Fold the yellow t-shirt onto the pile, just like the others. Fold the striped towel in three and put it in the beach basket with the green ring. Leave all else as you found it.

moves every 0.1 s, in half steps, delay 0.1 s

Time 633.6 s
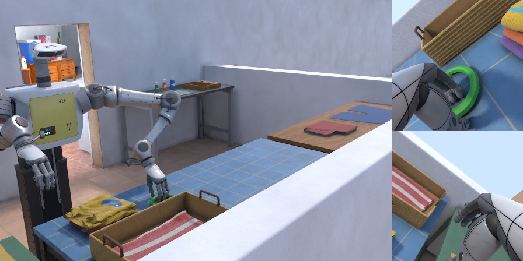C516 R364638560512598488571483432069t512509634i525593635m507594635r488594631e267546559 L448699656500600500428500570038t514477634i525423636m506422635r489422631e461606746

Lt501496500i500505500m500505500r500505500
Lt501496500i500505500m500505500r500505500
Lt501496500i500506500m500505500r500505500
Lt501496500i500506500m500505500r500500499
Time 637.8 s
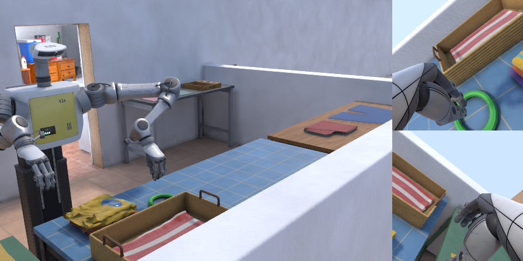C516 R364638560512598488571483432069t512509634i525593635m507594635r488594631e267546559 L449672652500600500428500570000t517458635i526441637m506443636r489443632e462588747

Lt490567486i500424477m501431487r500434490
Lt493551484i498449478m499437478r500429476
Lt496532483i496477485m499463478r501453478
Lt498516488i497493492m499483486
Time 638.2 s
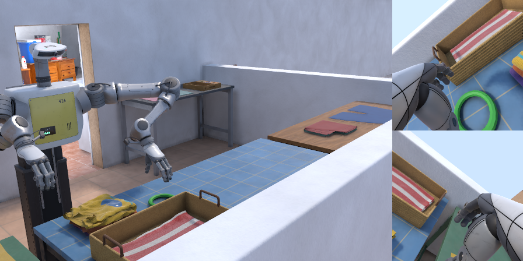C516 R364638560512598488571483432069t512509634i525593635m507594635r488594631e267546559 L449672652500600500428500570104t507526625i527363618m507367622r489371619e462588747

Lt499509493i498495495r500492493
Lt500504496
Lt500500501
Lt501490509
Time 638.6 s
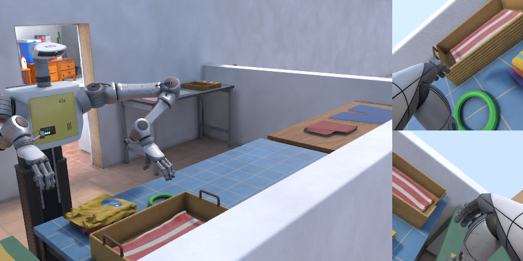C516 R364638560512598488571483432069t512509634i525593635m507594635r488594631e267546559 L449672652500600500428500570104t506539615i525358612m507357613r489357609e462588747

Lt502484512
Lt502484511
Lt501488507
Lt501493504
